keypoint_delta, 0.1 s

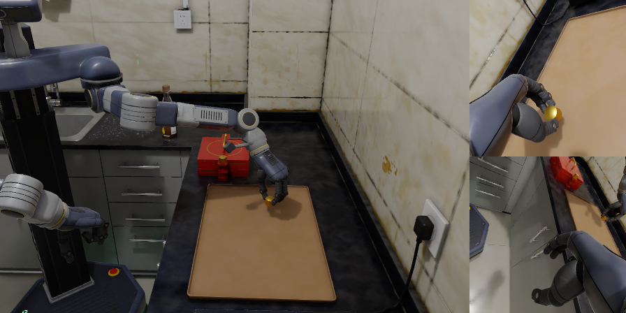R -350 593 707, 0 100 0, 54 0 84, 63, tips 15 8 124, 24 85 125, 7 85 125, -10 40 66, -21 39 60. L 108 613 952, 0 100 0, -76 0 65, 17, tips 15 -30 124, 23 -63 125, 6 -60 125, -9 -41 58, -21 -40 53. Base. Camera 684, 0 45 89, 100 0 0

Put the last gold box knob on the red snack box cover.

R500500500t500500500i500499500m500500500l500500500 L503485544508499486493499517t500489497i499506499m500506498r499499499l500499498 B500500500
